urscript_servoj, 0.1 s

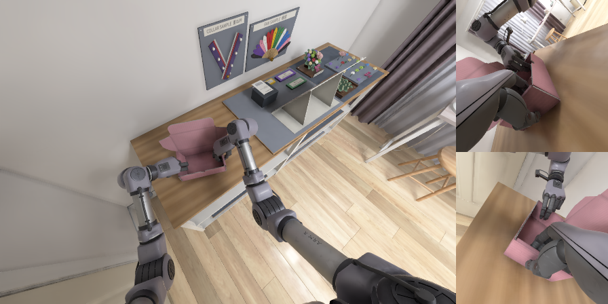R joints 33 -8 81 32 -106 -68, 553 -103 815, -3 1 -100, 10 99 1, 3, tips 13 38 124, 21 56 123, 5 56 123, -12 43 56, -28 40 51. L joints 22 -1 92 50 -89 -83, 564 105 809, 34 -25 -91, 0 96 -27, 22, tips 14 -31 124, 22 -68 124, 5 -69 126, -12 -44 57, -28 -40 51. Torso joints 554. Base. Camera 223 -21 1490, 46 -15 -87, -32 -95 0
servoj([0.5733, -0.1420, 1.4124, 0.5520, -1.8451, -1.1928]) # right
rq_move(246) # right
set_thumb([0.013, 0.038, 0.124]) # right
set_index([0.021, 0.056, 0.123]) # right
set_middle([0.005, 0.056, 0.123]) # right
set_ring([-0.012, 0.043, 0.056]) # right
set_little([-0.028, 0.040, 0.051]) # right
servoj([0.3851, -0.0182, 1.6047, 0.8792, -1.5511, -1.4474]) # left
rq_move(197) # left
set_thumb([0.014, -0.031, 0.124]) # left
set_index([0.022, -0.068, 0.124]) # left
set_middle([0.005, -0.069, 0.126]) # left
set_ring([-0.012, -0.044, 0.057]) # left
set_little([-0.028, -0.040, 0.051]) # left
set_torso([0.554])
set_base([0.000, 0.000, 0.0000])

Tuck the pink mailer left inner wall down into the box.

servoj([0.5677, -0.1394, 1.4124, 0.5568, -1.8426, -1.1927]) # right
rq_move(254) # right
set_thumb([0.018, 0.069, 0.108]) # right
set_index([0.020, 0.043, 0.117]) # right
set_middle([0.005, 0.039, 0.112]) # right
set_ring([-0.012, 0.042, 0.057]) # right
servoj([0.3924, -0.0835, 1.6192, 0.7136, -1.6011, -1.4641]) # left
rq_move(171) # left
set_thumb([0.015, -0.025, 0.123]) # left
set_index([0.023, -0.073, 0.124]) # left
set_middle([0.005, -0.070, 0.125]) # left
set_ring([-0.012, -0.042, 0.060]) # left
set_little([-0.028, -0.039, 0.055]) # left
set_base([0.000, 0.000, -0.0001])
